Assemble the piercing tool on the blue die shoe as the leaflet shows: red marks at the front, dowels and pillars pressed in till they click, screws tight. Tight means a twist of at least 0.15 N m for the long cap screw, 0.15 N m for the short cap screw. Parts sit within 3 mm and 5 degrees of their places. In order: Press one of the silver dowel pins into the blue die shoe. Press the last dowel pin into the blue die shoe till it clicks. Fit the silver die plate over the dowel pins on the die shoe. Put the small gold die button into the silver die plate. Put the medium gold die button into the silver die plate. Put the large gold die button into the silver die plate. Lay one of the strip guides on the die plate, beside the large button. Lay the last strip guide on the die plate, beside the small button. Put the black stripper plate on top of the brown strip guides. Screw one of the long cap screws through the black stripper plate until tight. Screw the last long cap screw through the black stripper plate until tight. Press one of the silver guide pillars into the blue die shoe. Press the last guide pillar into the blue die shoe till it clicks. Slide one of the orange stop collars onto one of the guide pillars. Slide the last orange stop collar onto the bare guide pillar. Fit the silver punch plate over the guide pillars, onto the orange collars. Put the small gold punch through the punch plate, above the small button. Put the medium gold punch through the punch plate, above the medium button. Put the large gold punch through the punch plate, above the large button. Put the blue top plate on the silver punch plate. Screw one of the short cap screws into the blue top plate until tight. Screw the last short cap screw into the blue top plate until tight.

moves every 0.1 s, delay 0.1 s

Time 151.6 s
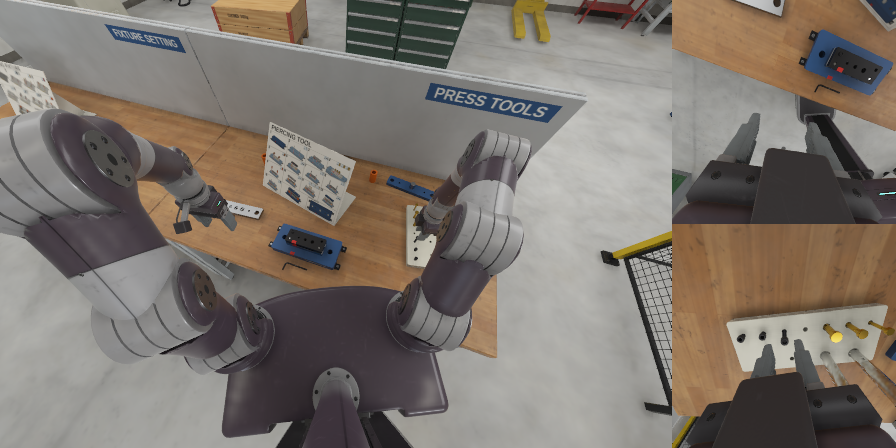C560 R577694349500600500508500600030e567572324 L413639329500600500599500483066e435535282

R499515499
R500517499
R500514500
hold
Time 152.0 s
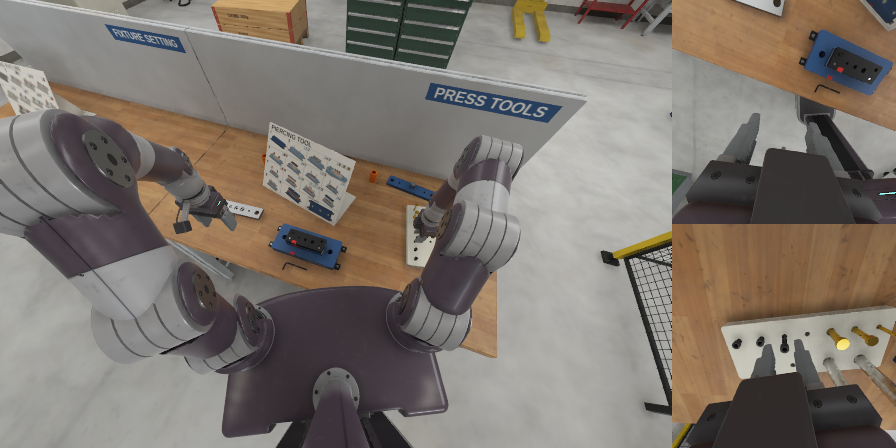C560 R577700349499600500508501600030e567576325 L413639329500600500599500483066e435535282

R499501499
hold
R500499499500500500471
R500499499
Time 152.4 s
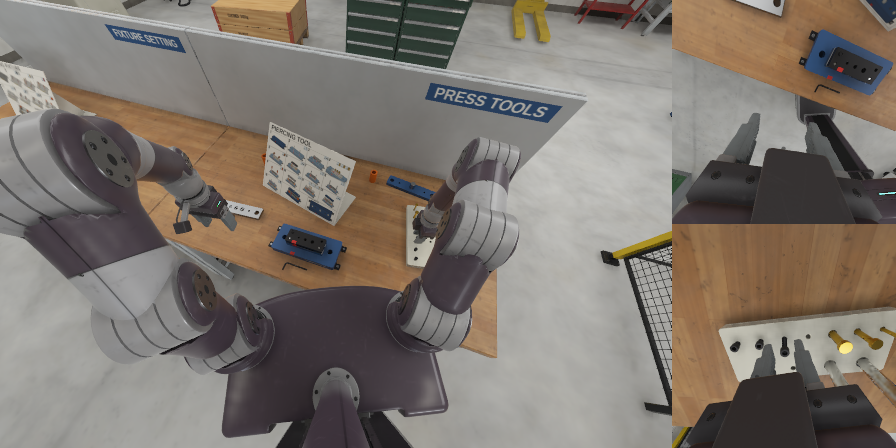C560 R577701349500600500508500600030e568578326 L413639329500600500599500483066e435535282

hold
hold
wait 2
R500494499
R500488499
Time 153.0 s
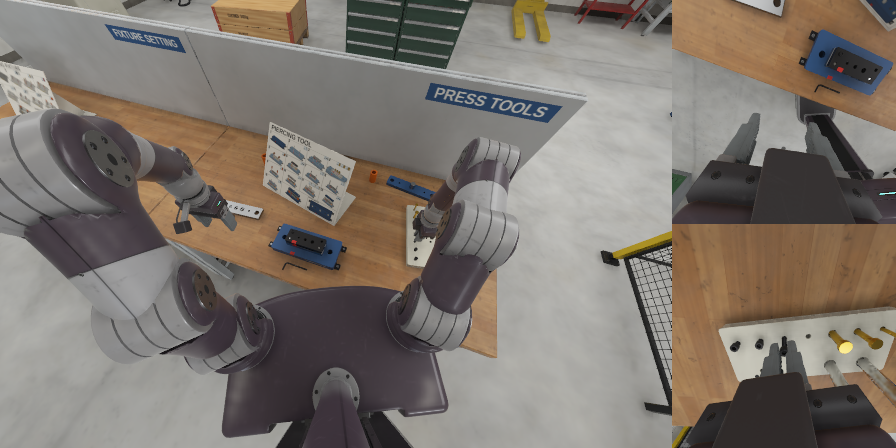C560 R577701349500600500508500600012e568578326 L413639329500600500599500483066e435535282

R499484499
R495482499500497500500
R483481498500489500500
R469480497500480500500
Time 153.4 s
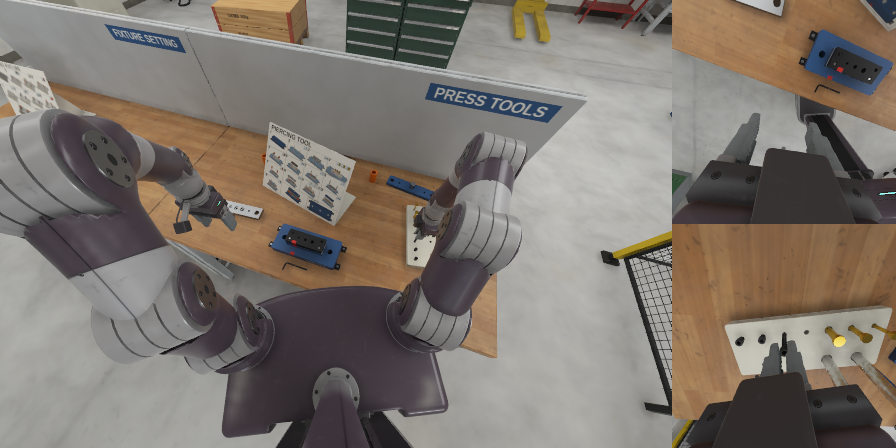C560 R575694349500600500504500600012e564571324 L413639329500600500599500483066e434535282

R458479497500473500500
R452477496499469500500
R448479495499467501500
R447482495499467501500
